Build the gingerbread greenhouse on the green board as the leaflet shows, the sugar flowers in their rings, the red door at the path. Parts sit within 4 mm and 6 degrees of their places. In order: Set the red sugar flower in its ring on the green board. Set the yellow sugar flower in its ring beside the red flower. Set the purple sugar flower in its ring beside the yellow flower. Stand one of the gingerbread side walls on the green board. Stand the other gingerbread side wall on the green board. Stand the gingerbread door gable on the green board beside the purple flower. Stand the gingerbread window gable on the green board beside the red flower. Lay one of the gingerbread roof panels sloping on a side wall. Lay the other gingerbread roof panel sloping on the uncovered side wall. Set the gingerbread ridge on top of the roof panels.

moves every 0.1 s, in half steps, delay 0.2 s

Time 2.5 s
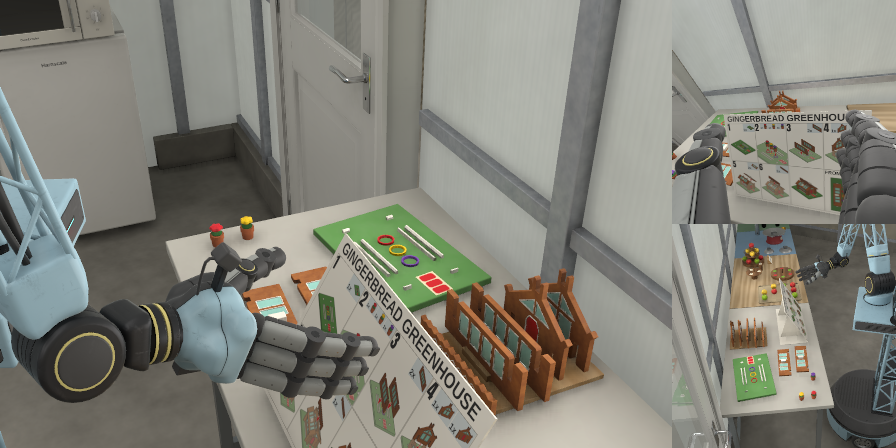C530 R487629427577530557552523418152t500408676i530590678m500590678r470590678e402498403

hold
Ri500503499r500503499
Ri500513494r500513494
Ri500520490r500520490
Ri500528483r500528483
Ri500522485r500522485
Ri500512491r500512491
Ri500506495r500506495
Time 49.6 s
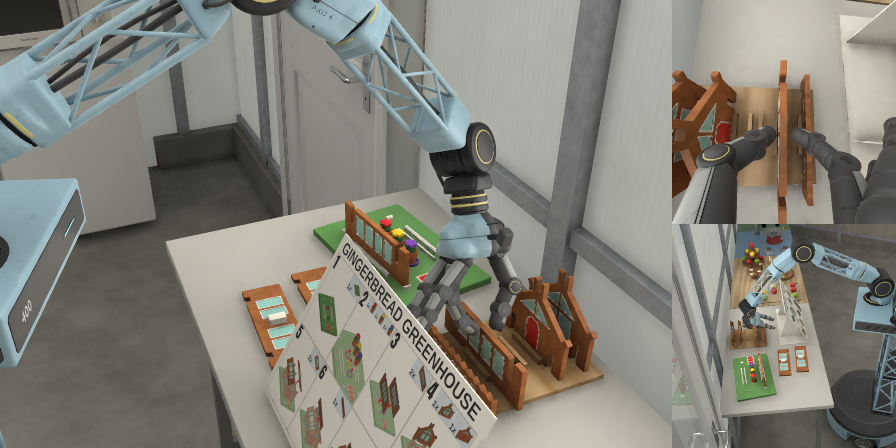C530 R555690497511588453406494466018t500478676i530624657m500519678r470625657e472546497

R500508500t500505500m500494500
Rt500506500m500494500
Rt500504498i500499501m500493497r500499501
Rt500510495i500495505m500483491r500495504
Rt500517491i500493506m500473485r500493506
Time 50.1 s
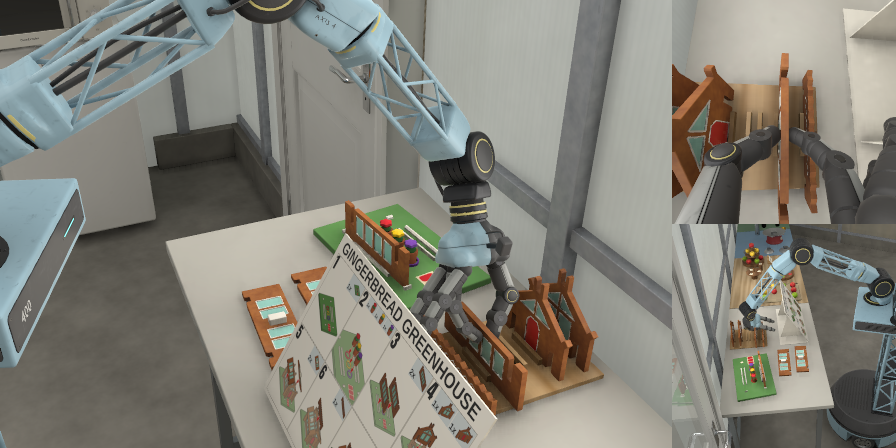C530 R555693497511588453406494466006t500484677i530624657m500514679r470625657e474549497

Rt500518491i500493506m500472485r500493506
R498498499t500518492i500492506r500492506
R500490500i500492506r500492506
R500480500i500492506r500492506
R497464501i500492505m500472485r500492505e486474501
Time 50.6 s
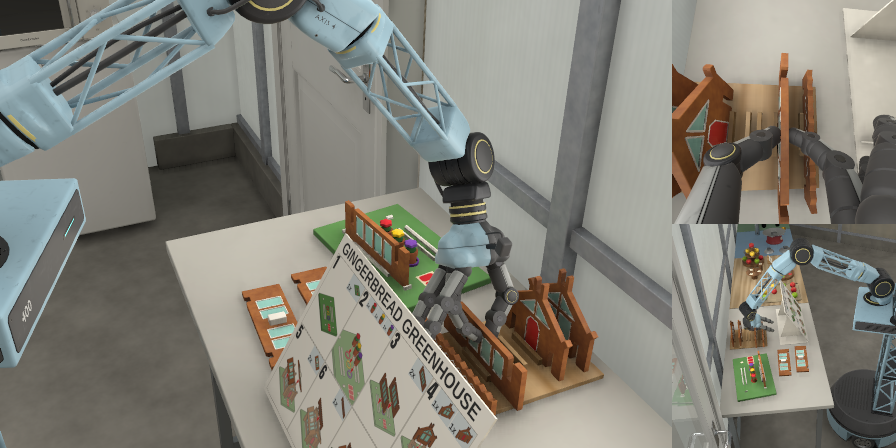C530 R555694497511588453406494466004t500485675i530615665m500512678r470615665e474549497

R492448507i500492505r500492505e478464502
R482434520500496500500e469452501
R469434531500490500500i500493504r500494503e461444503
R459444539500480500500e456440509
R455456546500468500500r500495502
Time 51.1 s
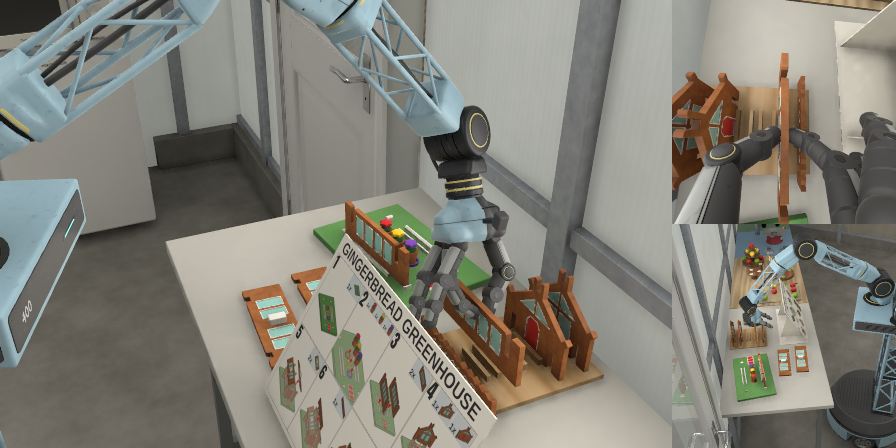C530 R552681499513588454407494464004t500485675i530604672m500512678r470604672e469541497

R460466546499456502500i500497501r500495502
R465472545499448502500
R471478543500444500500i500498501r500496502
R473480544500442500500i500497501
R474480545500442500500
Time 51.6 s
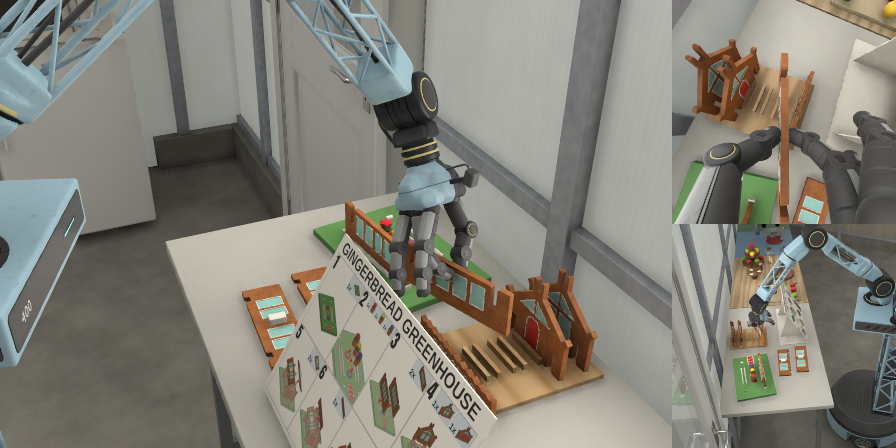C530 R543672510526588460423494436004t500485675i530598675m500512678r470597675e457526499

R476482546500442500500e464464495
R478482547502442501500e467468493
R482482547502444501500
R484484548500444500500
R487488548500442500500
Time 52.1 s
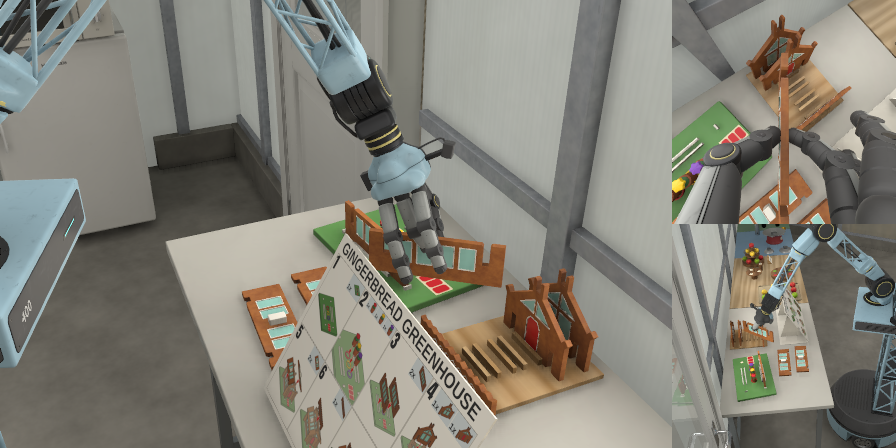C530 R536667525545588482473494404004t500485675i530595676m500512678r470595676e447515497

R489488551502442501500
R492488551502442501500
R493492549502442501500
R495492550502444501500
R498494545502450501500
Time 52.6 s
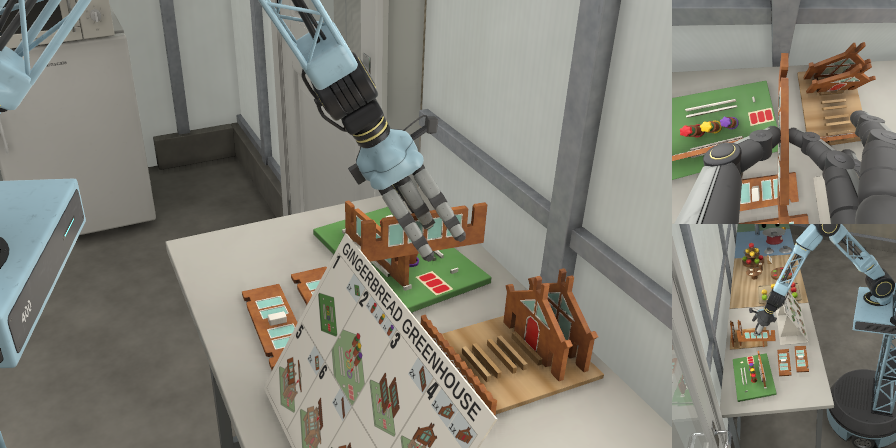C530 R533664538548588505521494403004t500485675i530595676m500512678r470595676e444511492

R502496538502456501500
R503500536502460501500
R504500534502460501500
R503500536502460501500
R505500535502460501500
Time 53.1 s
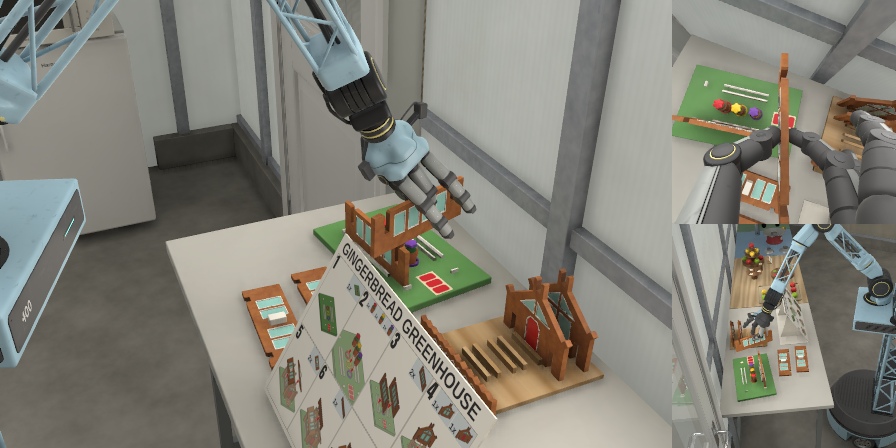C530 R532663551540588526565493424004t500485675i530595676m500512678r470595676e452514477

R507502541502458501500
R507504541503454502500
R509506542503454502500
R511506538502454501500
R510508540502454501500e555606451
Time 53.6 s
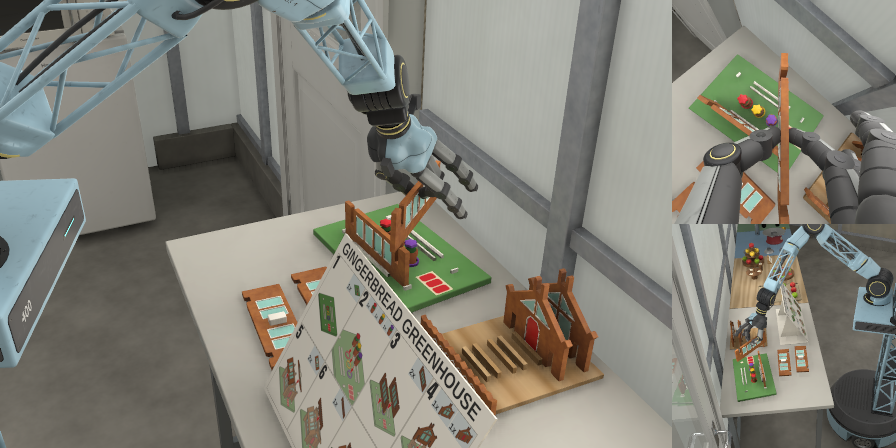C530 R533663562526588540589494456004t500485675i530595676m500512678r470595676e469531454

R511512541503454499500
R511514541503454499500
R511518541502452501500
R513522542502450501500
R515530543502450501500
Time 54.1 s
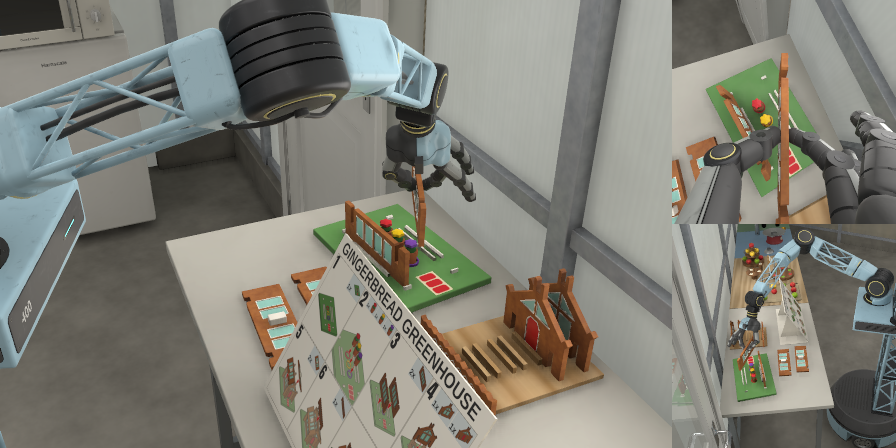C530 R536666573507588547600494497004t500485675i530595676m500512678r470595676e484559443

R516540544500450500500
R514550540500456500500
R511558534501470498500e514572556
R509554524501482498500e505548540
R504540514e502526524
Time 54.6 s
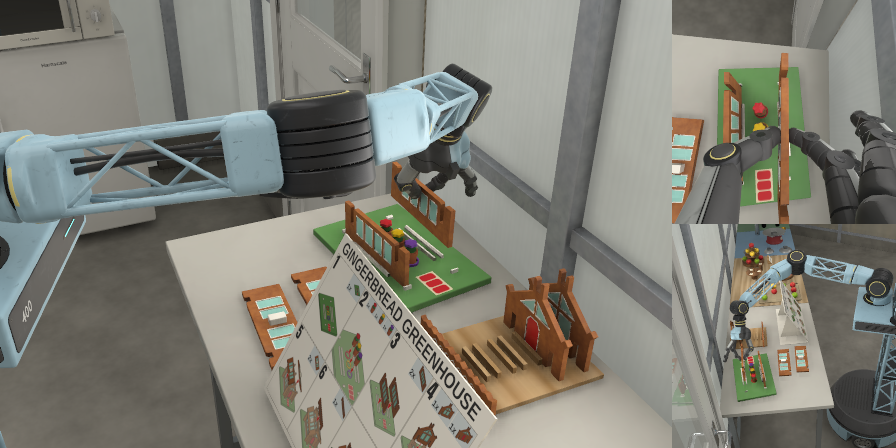C530 R539677584485588546592495540004t500485675i530595676m500512678r470595676e492589453

R502522508
R501510503
hold
hold
hold
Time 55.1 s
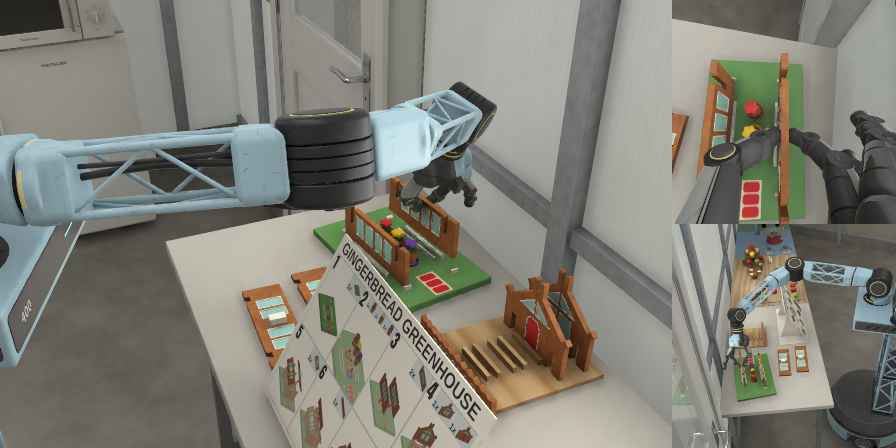C530 R540685587483588545589494544004t500485675i530595676m500512678r470595676e493597459

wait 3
R498504499501500498500
R498508499
R498516499501500498500
R498520499
R498524499
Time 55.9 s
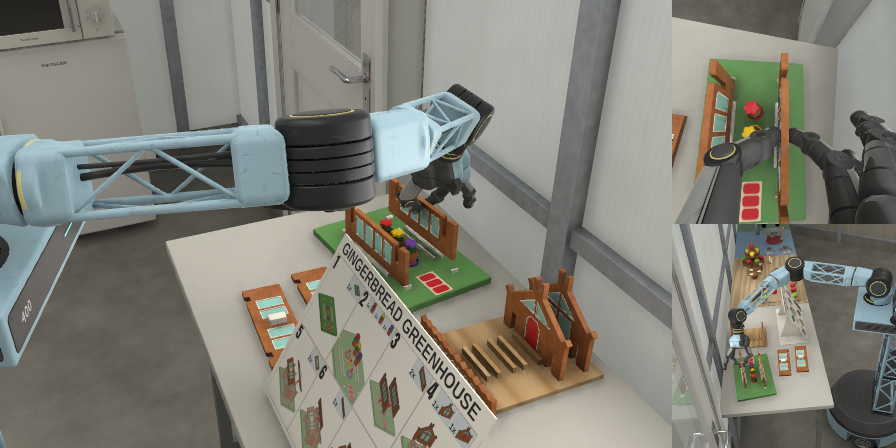C530 R540686587484588546589493544004t500485675i530595676m500512678r470595676e493597459

R498524499
R500520500
R500512500
R501504498499500497500
hold
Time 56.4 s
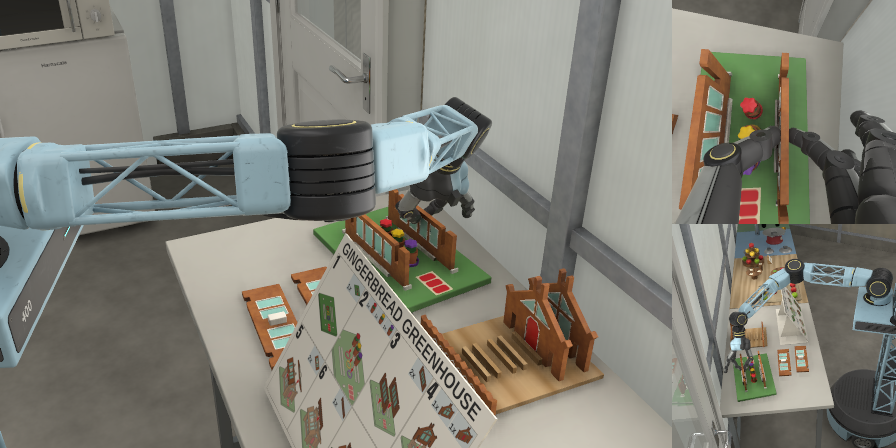C530 R540692587484587546589493544004t500485675i530595676m500512678r470595676e494601459

hold
hold
R500502500
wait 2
Rt500509497m500485494
R500500500t500501500m500499500
Rt500499500m500501500
R500500500
R500494500t500499499m500500499
R500482500t500499499
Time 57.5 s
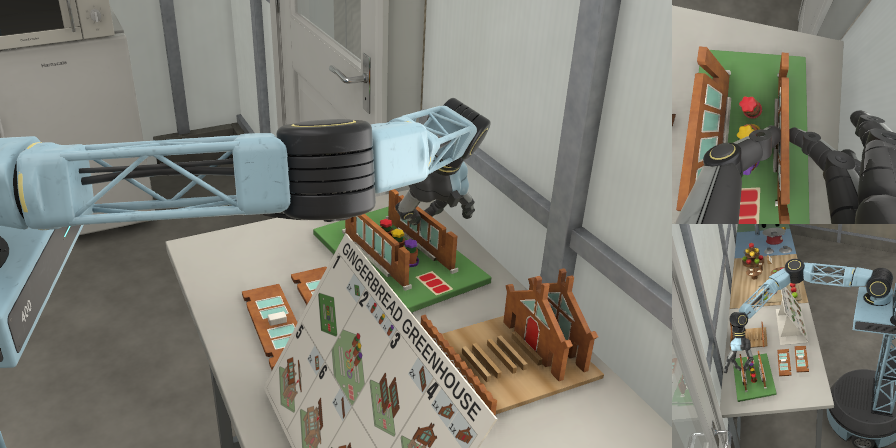C530 R540692587485588546589492544006t500485676i530595676m500514678r470595676e494600459

R498462495t500495500i500502499m500504500r500502499
R497444485t500490500i500515492m500509500r500516492
R496434463t500487500i500520489m500512500r500519489
R497430441501502503500t500487500i500520488m500512500r500518489e492450438
R498440414t500492500i500515489r500513491e487454417
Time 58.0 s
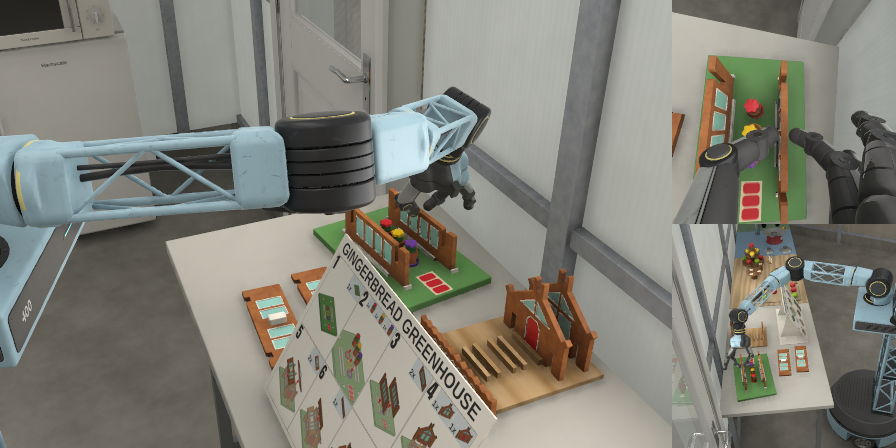C530 R539685586486588546589492544015t500480675i530599674m500518678r470599675e493596456

R501450393501502503500i500510492r500512491e483464401
R510464381502504504500r500508493e478476393
R519472377502504504500i500505496
R531480377501504503500r500503497
R539484379501504503500r500505496
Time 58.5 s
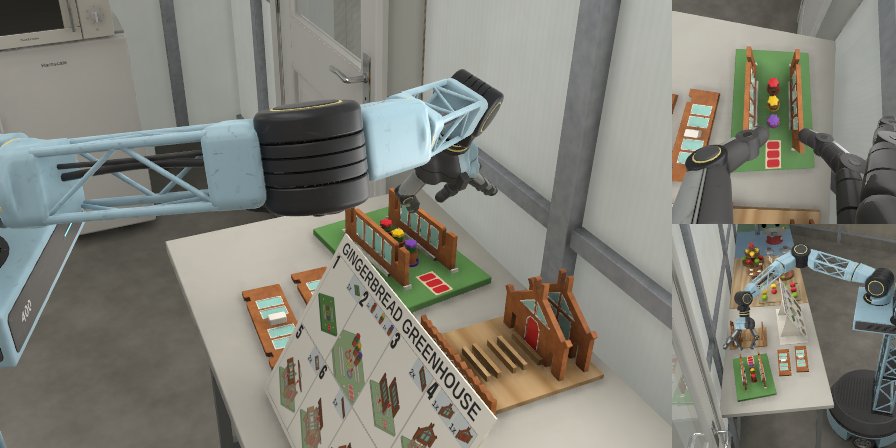C530 R540670562486587547591492541039t500468675i530622660m500530678r470622660e489584433

R548488383502504504500i500502498r500503497e480510434
R557490387502504504500r500504497e482512446
R566494392501504503500e488518461
R574498397501504503500r500501499e493522475
R582504404501504503500
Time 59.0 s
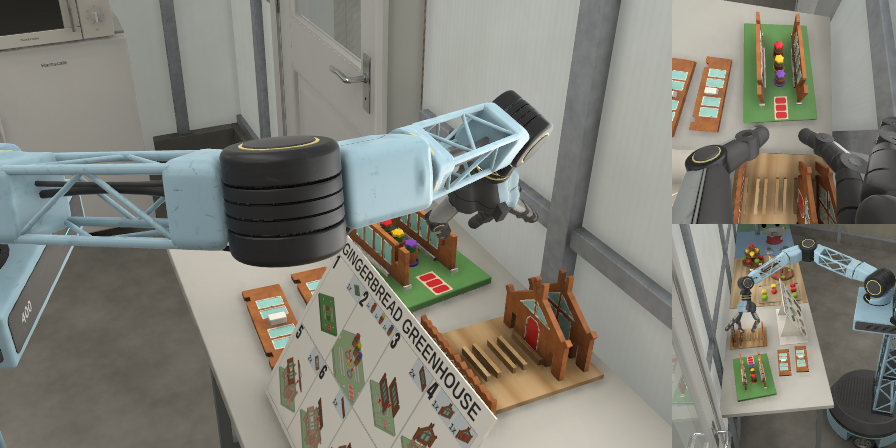C530 R551666530486586549592493538039t500468675i530623659m500530678r470624658e483586412

R586508413
R575512432500502500500r500503498e512542516
R564512451e511558518
R551512467498502499500r500502498
R535512479
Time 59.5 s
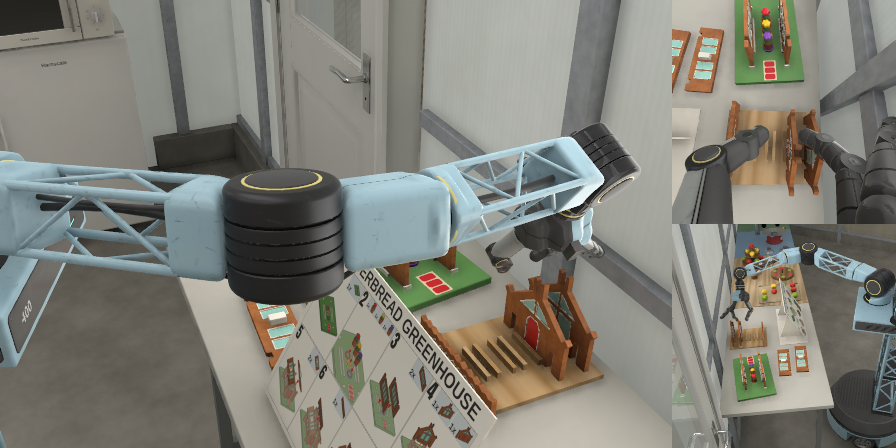C530 R571666507486585551593494535039t500468675i530623659m500530678r470622659e484594410

R520508489
R510506494
hold
R502500501
hold
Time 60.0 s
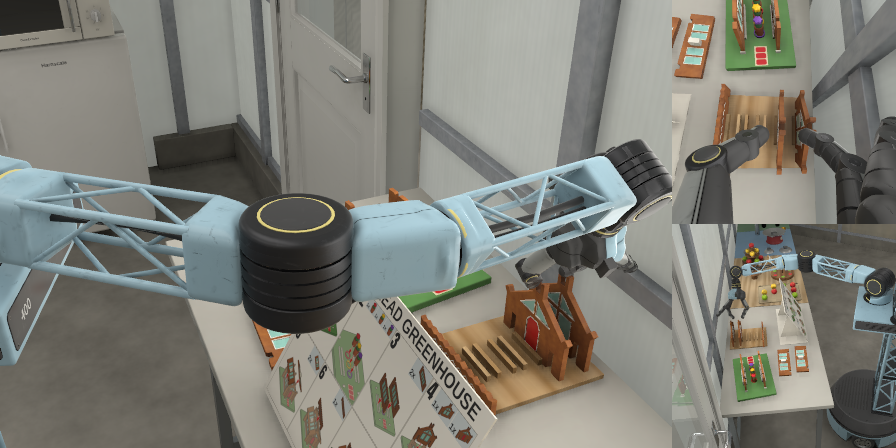C530 R581669500486585551594494534039t500468675i530623659m500530678r470625657e486605415

hold
hold
hold
R498508499500502500500t500502500i500502498m500497500
R499518497t500504500m500495500e498542496
R499528497500502500500m500495500e498548496
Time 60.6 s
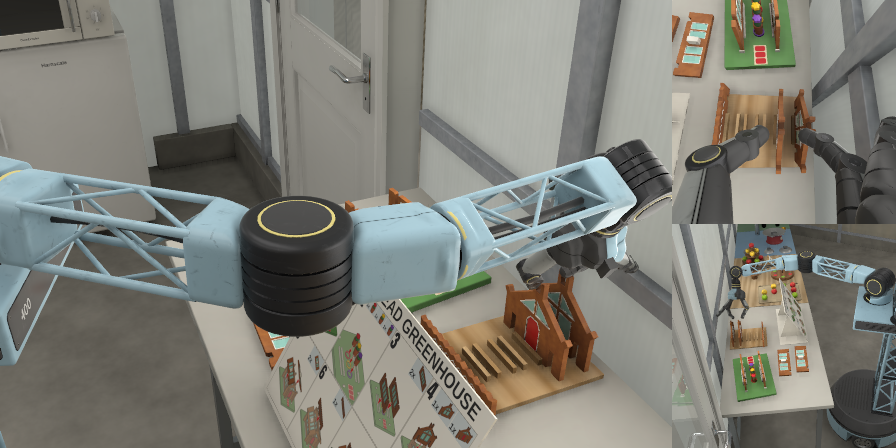C530 R581669500487585550594494534039t500468675i530623659m500530678r470625657e486605415

R499538497502502501500t500504500m500495500e498534496
R498538499t500504500m500495500
R498536499t500504500m500495500
R500536500t500504501m500495500e498530503
R500530500t500504501m500495500e496536502
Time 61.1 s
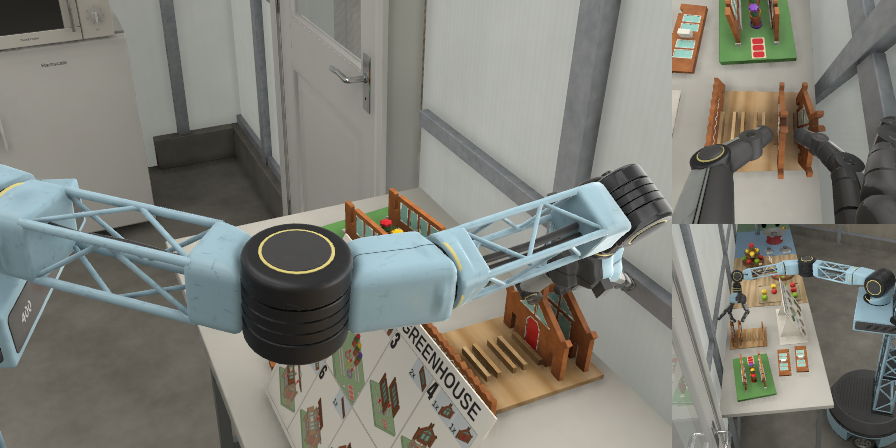C530 R581678499487585551594494533026t500473675i530622660m500523678r470625657e485614414

R500522500t500504500m500495500e496524500
R500512500t500505500m500495500e497514501
R500504500t500506500m500495500e499508502
Rm500495500
Rt500505500m500495500
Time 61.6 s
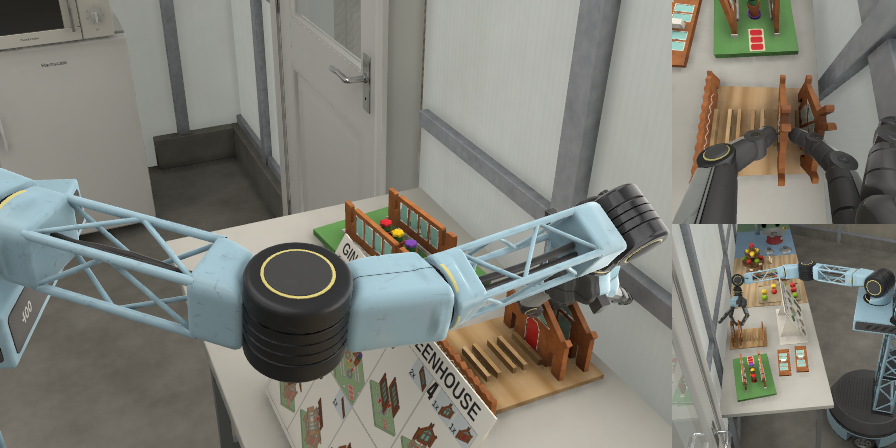C530 R581684499487585551594494532014t500479676i530622660m500516678r470625657e485620415

Rt500505500m500495500
Rt500504498i500502498m500494497r500499501
Rt500511495i500499501m500483491r500494505
R500498500t500517491i500495504m500473485r500493506
R500490500t500518491i500492506m500472485r500493506
R499480502t500518492i500492506r500492506
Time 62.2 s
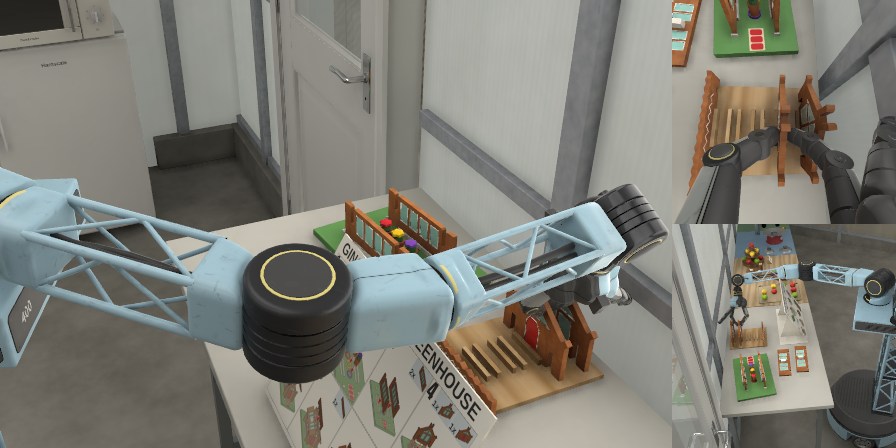C530 R581684499487585551594494532005t500483676i530621660m500512678r470624658e485621415

R496460502500502500500i500492506r500492506
R494442506500506500500i500492505r500492506
R483428518500516500500i500493505r500492505
R472426533500526500500r500492505
R460432546500536500500i500496502r500493504e477452443
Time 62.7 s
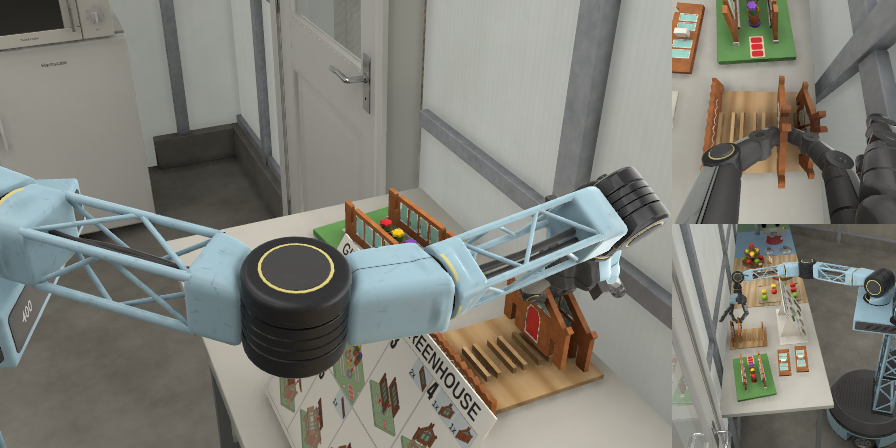C530 R581676500489585551595494531004t500484675i530610669m500511678r470612667e485617413

R451446557500544500500i500501499r500493504e476444445
R447460562500544500500e477444455
R447472562503544499500i500498501r500495502
R449478561503542499500
R450480559502540501500r500497501
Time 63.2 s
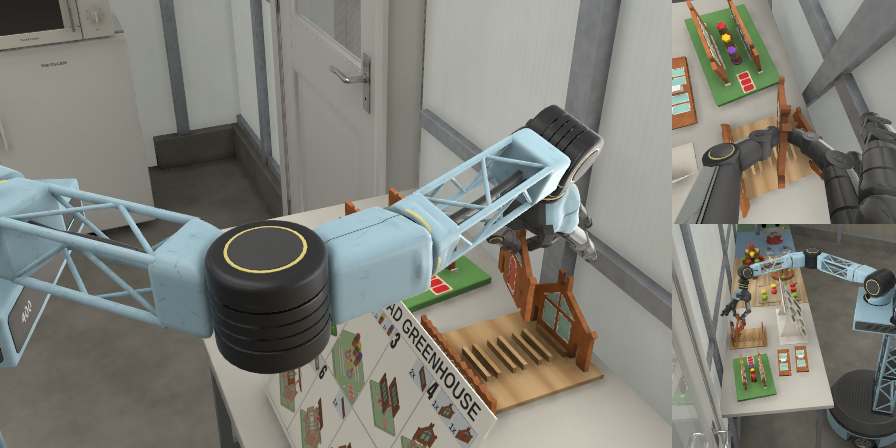C530 R570661513506586551600494497004t500484675i530606671m500511678r470601674e479603400

R451484557502540501500i500497502r500496501
R452488556502538501500
R455488555502538501500
R455490555500538500500i500500499e507438536
R454492557500538500500e508436546
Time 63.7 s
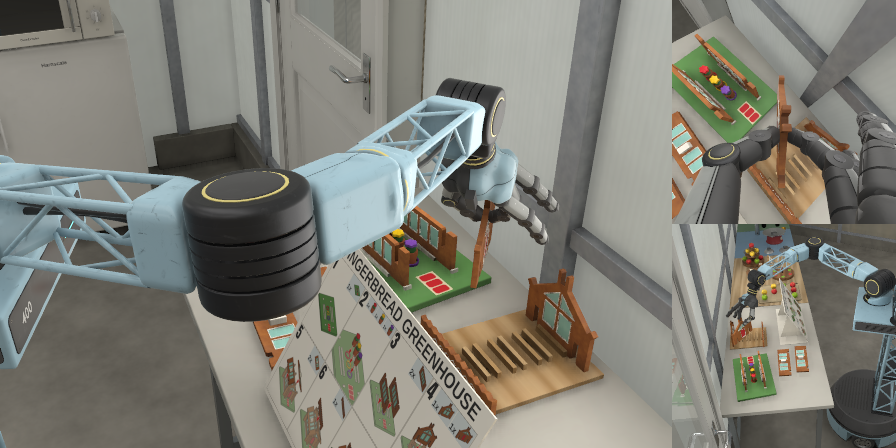C530 R557656528525585546592494460004t500484675i530602674m500511678r470595676e477586399

R454494557500538500500i500500499e508426560
R453496558500538500500i500496502e511434570
R455498559500538500500i500494503
R454500561500538500500
R450506564500540500500
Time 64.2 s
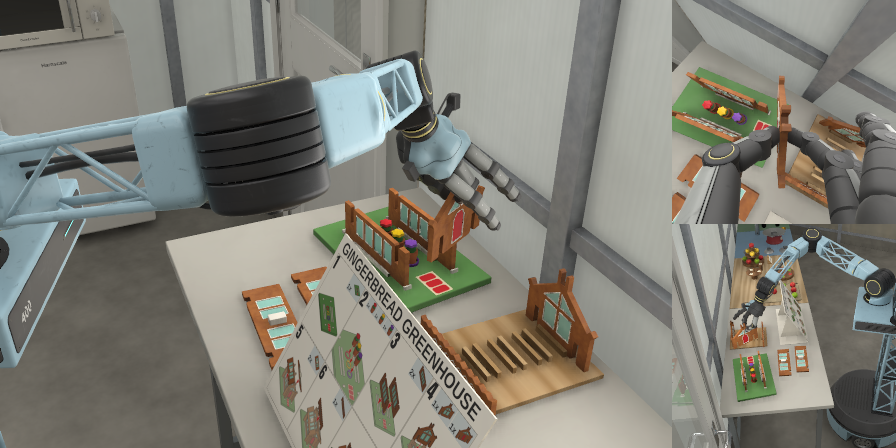C530 R545655543540585534572494431004t500484675i530600674m500511678r470594676e479568413

R450510564500538500500
R462512547500526500500e515500566
R479508525500512500500
R491504508500506500500
R495500504
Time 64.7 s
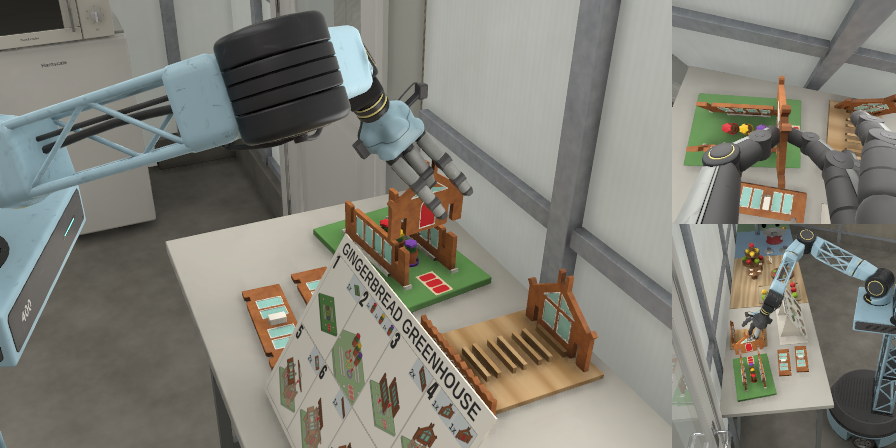C530 R533657559549585520546494412004t500484675i530595676m500511678r470594676e484563435

R498500503
hold
hold
hold
hold
